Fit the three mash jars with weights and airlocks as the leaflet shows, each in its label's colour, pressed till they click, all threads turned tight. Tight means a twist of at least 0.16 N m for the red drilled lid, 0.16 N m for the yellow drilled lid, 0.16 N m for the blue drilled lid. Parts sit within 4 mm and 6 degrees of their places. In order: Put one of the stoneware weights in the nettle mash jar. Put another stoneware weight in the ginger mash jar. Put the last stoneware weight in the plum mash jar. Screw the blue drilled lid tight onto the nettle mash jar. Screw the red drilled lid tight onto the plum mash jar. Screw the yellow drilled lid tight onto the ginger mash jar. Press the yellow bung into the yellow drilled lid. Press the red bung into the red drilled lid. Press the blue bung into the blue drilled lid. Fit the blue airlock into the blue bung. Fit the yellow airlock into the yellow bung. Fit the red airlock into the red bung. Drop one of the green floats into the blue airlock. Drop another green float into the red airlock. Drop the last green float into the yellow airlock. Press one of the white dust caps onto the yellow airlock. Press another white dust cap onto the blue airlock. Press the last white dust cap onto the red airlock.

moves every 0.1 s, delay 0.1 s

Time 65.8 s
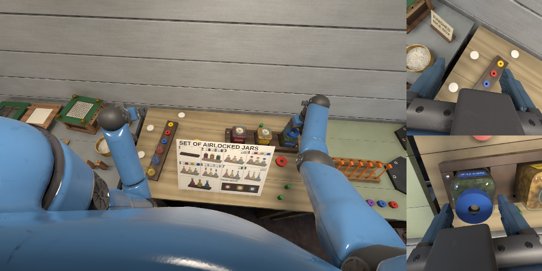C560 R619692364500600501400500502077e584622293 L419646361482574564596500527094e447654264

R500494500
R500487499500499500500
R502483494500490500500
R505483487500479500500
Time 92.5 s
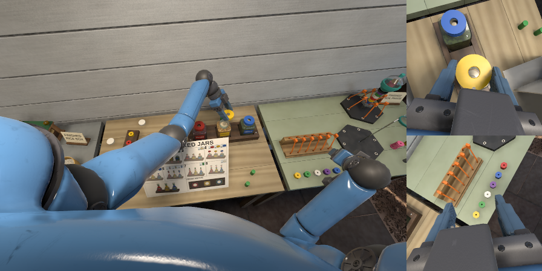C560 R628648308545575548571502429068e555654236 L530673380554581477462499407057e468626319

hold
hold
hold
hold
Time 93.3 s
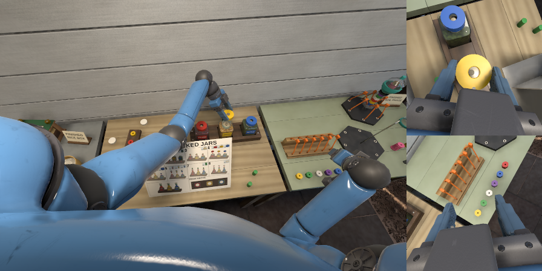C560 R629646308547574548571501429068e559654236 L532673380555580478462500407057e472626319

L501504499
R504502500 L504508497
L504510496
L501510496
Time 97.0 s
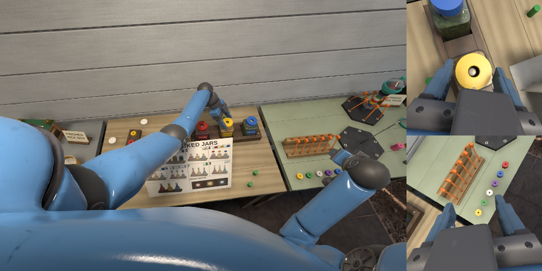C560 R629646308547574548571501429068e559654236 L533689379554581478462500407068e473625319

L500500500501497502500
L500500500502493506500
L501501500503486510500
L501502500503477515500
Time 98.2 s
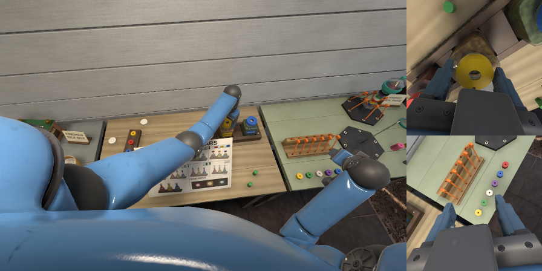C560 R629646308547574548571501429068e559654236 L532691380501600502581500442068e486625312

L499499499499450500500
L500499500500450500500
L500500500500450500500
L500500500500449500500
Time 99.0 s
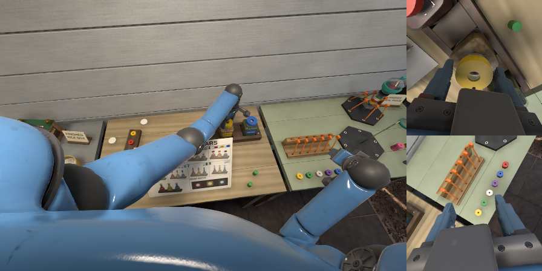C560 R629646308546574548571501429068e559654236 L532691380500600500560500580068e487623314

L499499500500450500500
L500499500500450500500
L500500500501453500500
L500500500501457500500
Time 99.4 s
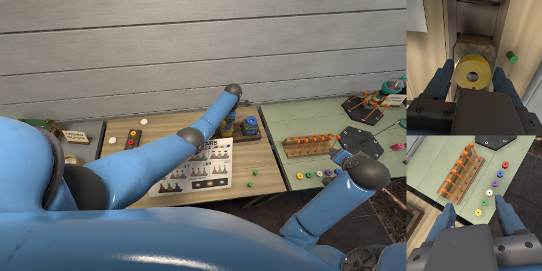C560 R629646308547574548571501429068e559654236 L532691380500600500488500599068e487623314

L500500499500465500500
L500499500500474500500
L500499500500484500500
L500499500500493500500
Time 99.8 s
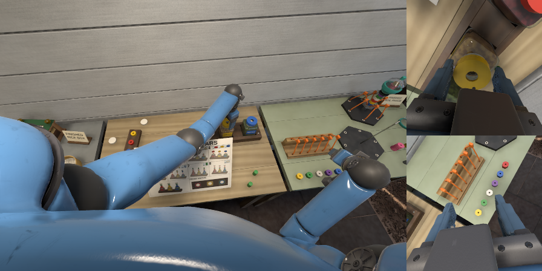C560 R629646308547574548571501429068e559654236 L531691380500600500443500582068e487623313

hold
hold
L500500500500501500484
hold
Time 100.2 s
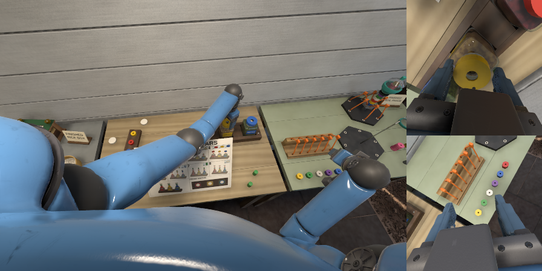C560 R629646308547574548571501429068e559654236 L532691380500600500441500581068e487623313

hold
hold
hold
hold
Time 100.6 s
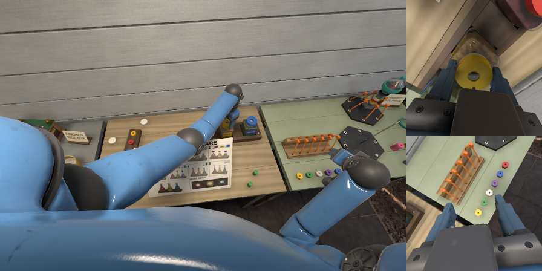C560 R629646308547574548571501429068e559654236 L532691380500600500441500581057e487623314

L499500501500504500500
L499501501500524500494
L499502501500545500500
L499502501500554500500
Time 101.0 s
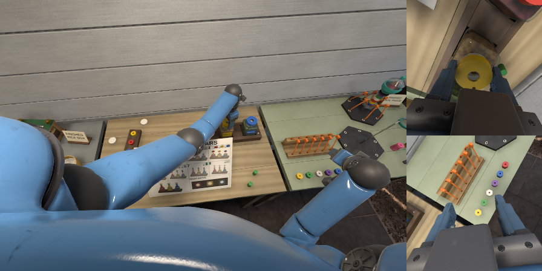C560 R629646308547574548571501429068e559654236 L532691380500600500463500593057e487623314

L499502501500557500500
L499502500500557500500
L499502500500557500500
L499502500499557501500
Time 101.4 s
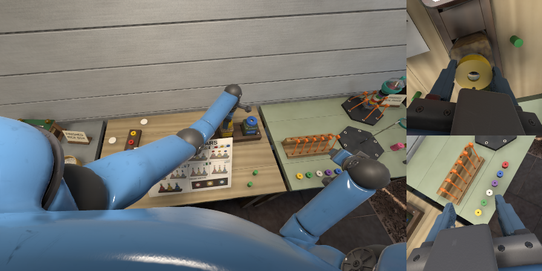C560 R629646308546574548571501429068e559654236 L532691380501600501546499589057e487623314

L499502500499557501500
L499502499500557501500
L498502499500557501500
L498502499499557501500
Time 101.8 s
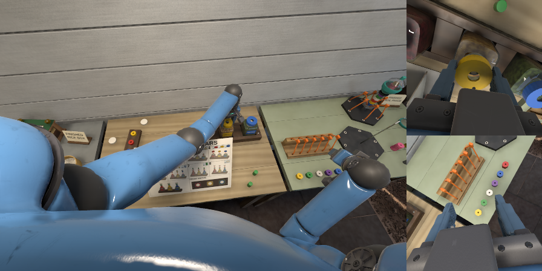C560 R629646308546574548571501429068e559654236 L532691380501600500598499522057e487623314

L498502499499557501500
L497502499500557501500
L497502499500556501500
L497502499500556501500
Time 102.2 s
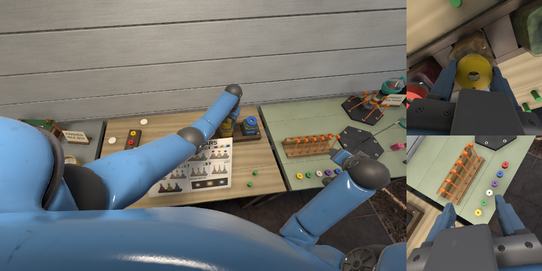C560 R629646308546574548571501429068e559654236 L532692380501600500579499439057e487622314

L497502500500557501500
L497502500500557501500
L497502500500556501500
L497502501501556501500
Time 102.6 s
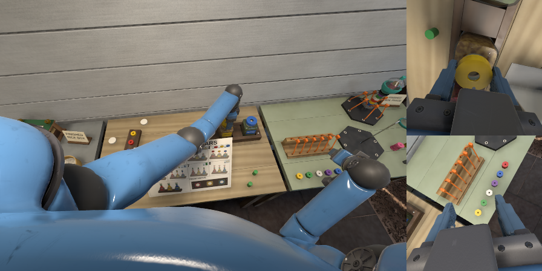C560 R629646308546574548571502429068e559654236 L532692380500600499505499400057e488622314

L497502501501557500500
L497502502501557500500
L497502502501556500500
L497502502501556500500
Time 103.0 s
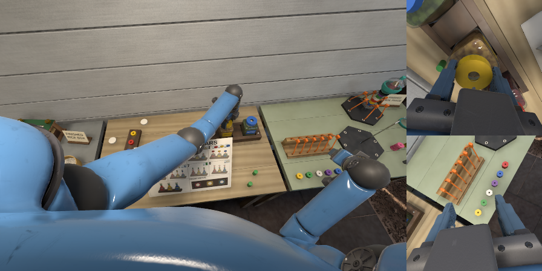C560 R629646308546574548571502429068e559654236 L532692380500600500427500432057e488622314

L497502503501557500500
L498502503500557500500
L498502503500552499500
L498502502501532499500
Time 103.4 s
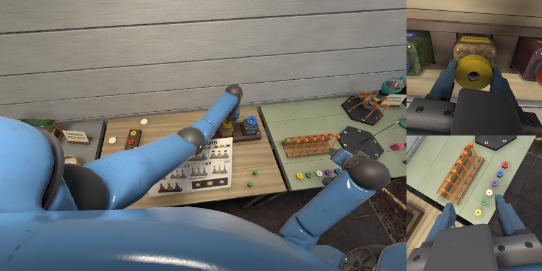C560 R629646308546574548571502429068e559654236 L532692380500600500401500511057e488622314

L498502502501511500500
hold
L498502502500500500500
hold
L500500501500500500500
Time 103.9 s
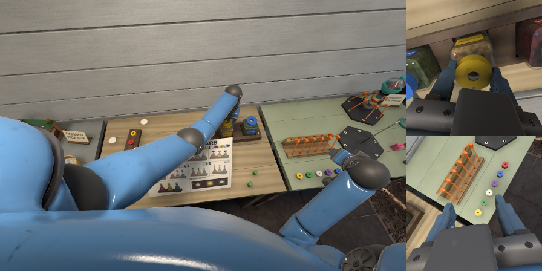C560 R629646308546574548571502429068e559654236 L532692380500600500405500530057e487623314

hold
hold
hold
L500500500500500500500
hold
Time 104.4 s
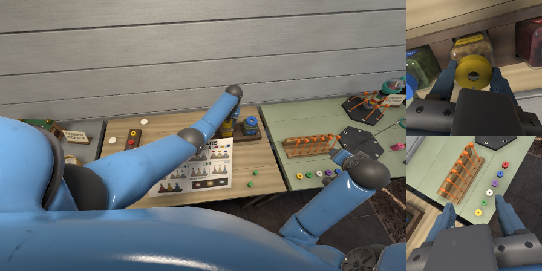C560 R629646308547574548571501429068e559654236 L532692379500600500405500530057e488623314

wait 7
L500500500500500500510
L500500500500500500509
hold
hold
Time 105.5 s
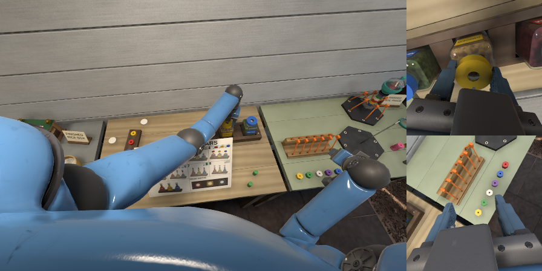C560 R629646308547574548571501429068e559654236 L532692379500600500405499530057e488623313

hold
hold
L499500500500489500500
L499501501500467500500
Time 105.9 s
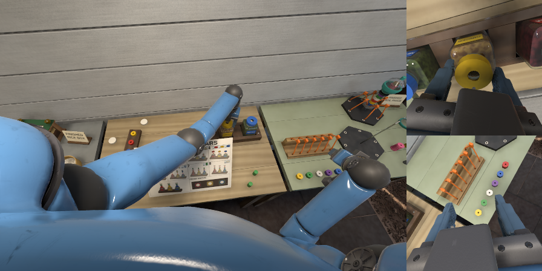C560 R629646308547574548571501429068e559654236 L532692379500600500404500528066e488623313

L499501501500451500500
L499500501500446500500
L499500500500445500500
L500500500501445500500
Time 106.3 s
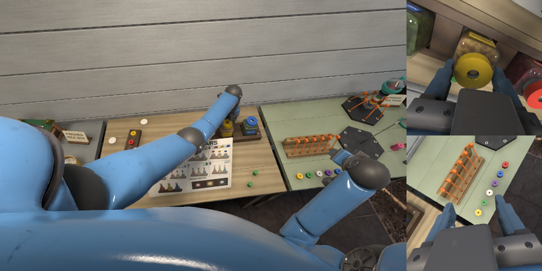C560 R629646308547574548571501429068e559654236 L532692380500600500410500457066e488622314

L500499499500445500500
L500499499500445500500
L500499500500445500500
L500500500500445500500
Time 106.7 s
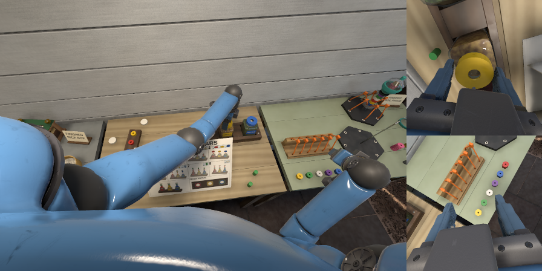C560 R629646308547574548571501429068e559654236 L532692380500600500483500401066e488623314

L500500500500445500500
L500499500500445500500
L500499500500446500500
L500499499500446500500
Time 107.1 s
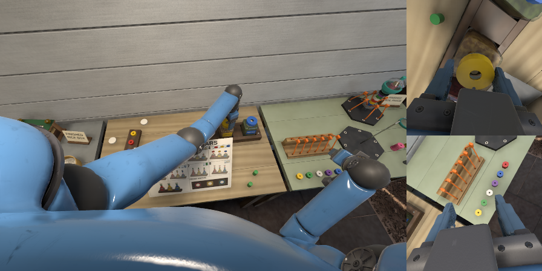C560 R629646308547574548571501429068e559654236 L532692380500600500554500416066e488622314

L500500499500445500500
L500500500500445500500
L500499500500445500500
L500499500500445500500
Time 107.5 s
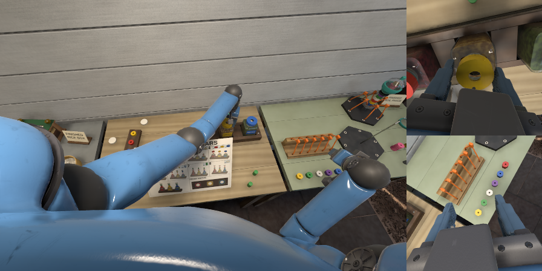C560 R629646308547574548571501429068e559654236 L532692380500600500599500484066e488622314

L500500500500445500500
L500500500500446500500
L500499499500456500500
L500499499500478500500
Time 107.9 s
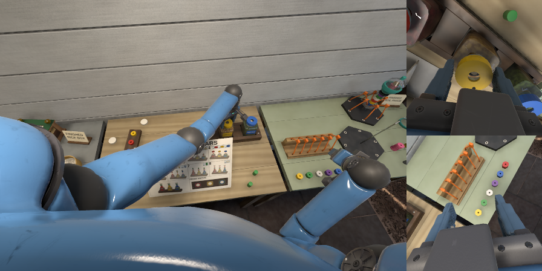C560 R629646308547574548571501429068e559654236 L532692380500600500579500561066e488622314

L500500500500494500500
hold
hold
hold
L499500500500501500486
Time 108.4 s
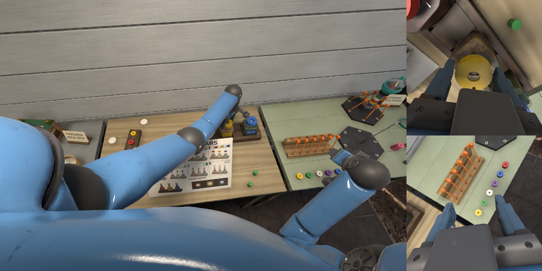C560 R629646308547574548571501429068e559654236 L532692380500600500571500570066e488622314

hold
L500499499
hold
hold
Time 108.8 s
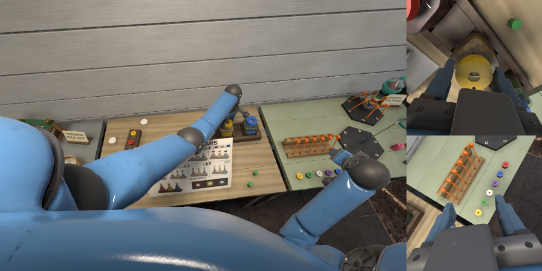C560 R629646308547574548571501429068e559654236 L532692380500600500572500570059e488622314

hold
L500500500500502500500
L500500500500521500493
L499500500500544500504
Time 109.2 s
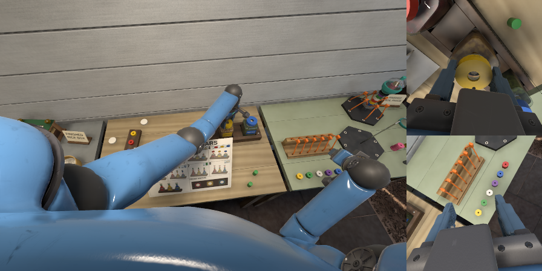C560 R629646308547574548571501429068e559654236 L532692380500600500575500566057e488622314

L499500499500555500500
L499500499500556500500
L499501499500557500500
L498501499500557500500
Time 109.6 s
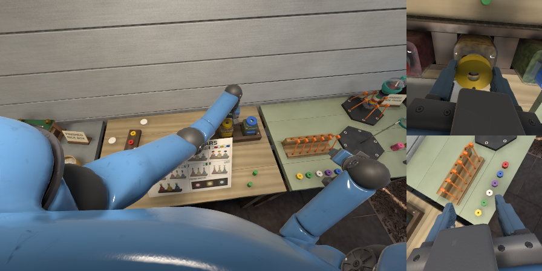C560 R629646308546574548571501429068e559654236 L532692380500600500599500490057e487622314

L498501499499556500500
L498501500499556501500
L498501500500557501500
L498501500500557500500
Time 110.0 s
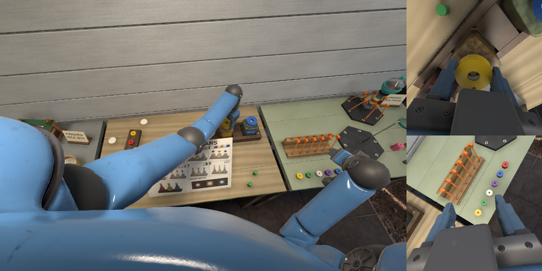C560 R629646308546574548571501429068e559654236 L532692380500600500556500417057e488622314

L497501500500557500500
L497501501500556500500
L497501501500556501500
L497501501500557501500
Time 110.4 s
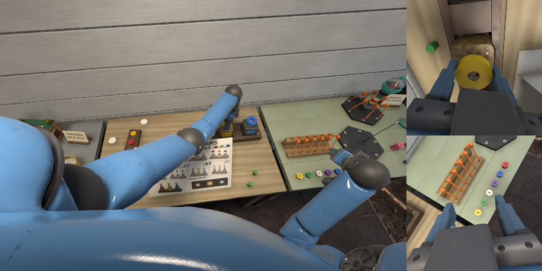C560 R629646308546574548571502429068e559654236 L532692380500600500473500404057e487623314

L498501501500556501500
L498501502500555500500
L497501502500549500500
L497501502501540500500
